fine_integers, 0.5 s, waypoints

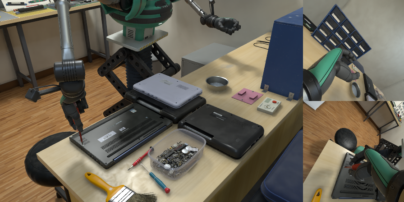R 204 -650 97, 22 5 -97, -90 40 -19, 10, tips 16 32 124, 24 58 125, 6 56 125, -10 43 56, -22 42 51. L 363 211 207, 37 -93 -2, -93 -36 -3, 42, tips 15 -18 124, 23 -75 126, 6 -75 125, -10 -40 66, -21 -39 60. Base. Camera 765 -1092 584, -47 72 -51, 84 54 -2
20398,-65009,9714,-16056,24424,-1216,975,1581,3237,12396,2394,5833,12531,602,5592,12476,-984,4349,5584,-2158,4229,5051,36307,21085,20690,14877,-10499,14888,4179,1451,-1808,12449,2322,-7485,12555,588,-7489,12541,-1017,-4044,6612,-2140,-3876,5964,0,0,0

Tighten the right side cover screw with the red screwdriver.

20481,-65184,9693,-26275,12451,495,57,1822,4847,11880,2173,4800,12156,606,5390,12362,-994,4358,5571,-2118,4236,5049,36320,21126,20671,14873,-10494,14887,4202,1455,-1816,12451,2321,-7490,12553,586,-7495,12537,-1022,-4052,6563,-2108,-3878,5962,4,3,3
